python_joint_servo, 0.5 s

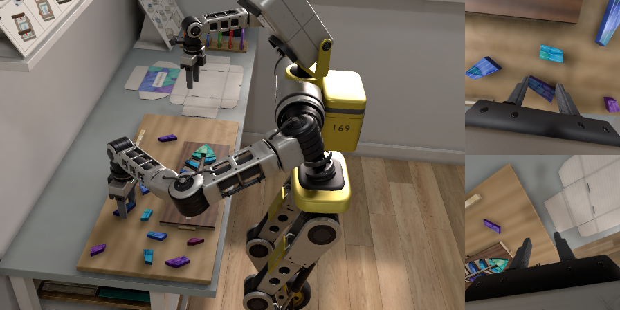R joints 102 80 -105 106 92 -87 -137, 390 -402 169, 0 0 -100, -29 -96 0, 45. L joints 68 26 -79 73 -109 85 36, 519 141 43, 0 0 -100, 19 98 0, 53. Torso joints 429. Base. Camera 180 1257 1097, 3 -80 -60, -100 -6 3
right.servo_j([1.784, 1.388, -1.826, 1.850, 1.597, -1.516, -2.392])
right.gripper.move(0.045)
left.servo_j([1.183, 0.452, -1.377, 1.281, -1.909, 1.490, 0.620])
left.gripper.move(0.053)
torso.move(0.429)
base.move(0.000, 0.000, 0.000)

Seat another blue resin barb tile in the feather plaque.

left.servo_j([1.232, 0.472, -1.393, 1.500, -1.873, 1.566, 0.457])
left.gripper.move(0.050)
